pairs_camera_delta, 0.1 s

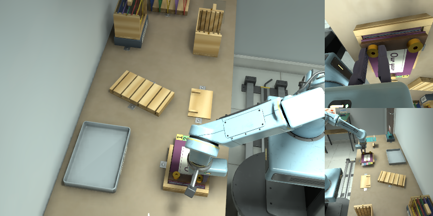R 99 202 1110, -3 62 79, -99 -10 4, 19. Camera 1859, 3 -62 -78

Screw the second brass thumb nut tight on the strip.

position x=+1 y=-3 z=+4 rotation rx=-0.8 ry=+16.7 rz=+21.2 grip=-19
